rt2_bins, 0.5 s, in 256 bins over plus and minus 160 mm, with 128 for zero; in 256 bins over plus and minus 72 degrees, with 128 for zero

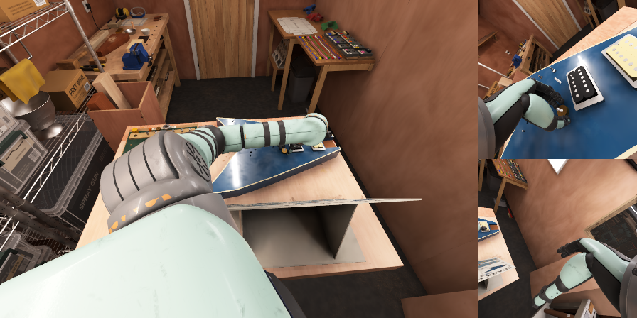R 343 37 573, 0 0 -100, 100 0 0, 81, tips 13 -10 103, 18 89 104, 3 90 105. L 441 440 56, 0 -1 -100, -5 -100 1, 22, tips 13 -22 104, 20 -57 106, 5 -57 105. Base. Head 60 49. Camera 34 69 604, 32 57 -75, 87 -50 0

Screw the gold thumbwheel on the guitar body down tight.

0 127 128 128 128 128 128 0 128 128 128 128 128 128 128 128 128 127 129 127 127 128 130 194 127 126 128 128 131 127 128 130 128 128 128 128 128 128
